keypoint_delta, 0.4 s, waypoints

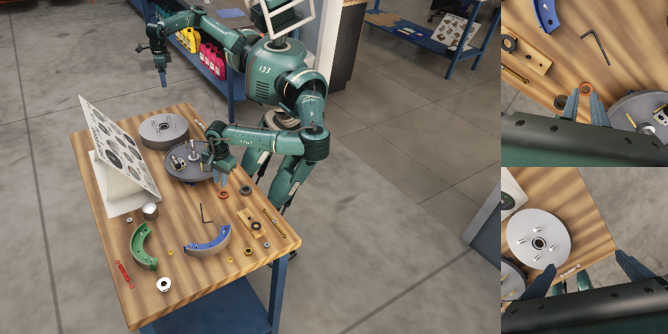R -382 741 1424, 1 100 0, -19 0 98, 110. L -100 845 872, 0 100 0, -85 -1 53, 21. Base. Camera 947, 0 67 75, 100 -1 0

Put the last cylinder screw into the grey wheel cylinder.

R500500500500500500500499500 L603527404496501489506501512 B500500500
